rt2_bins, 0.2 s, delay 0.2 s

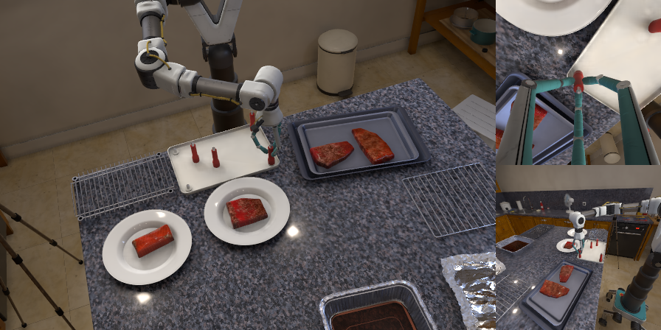R 542 100 64, -1 0 -100, -96 -28 1, 14, tips 0 -14 198, 12 8 198, -10 6 198. Base. Camera 1707 -80 1258, -68 6 -73, 16 98 -7

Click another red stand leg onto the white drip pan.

0 128 128 124 128 128 128 232 128 128 128 128 128 128 128 128 128 128 128 128
